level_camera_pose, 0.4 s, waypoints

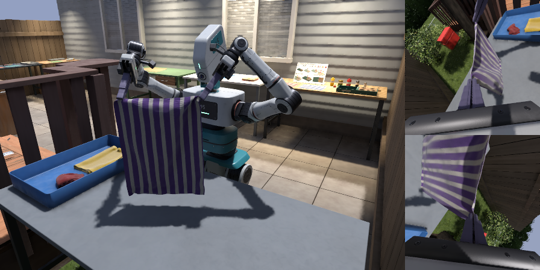R -315 243 1015, -11 63 -77, 6 -77 -64, 2. L -1 242 1014, -57 68 -47, -17 46 87, 2. Base. Camera 739, 0 37 93, 100 1 0
R421561504489563423506423436002 L500561504443568453483546587002 B500500500

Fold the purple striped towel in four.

R422576507490575434504434425000 L500576507447575460488539591000
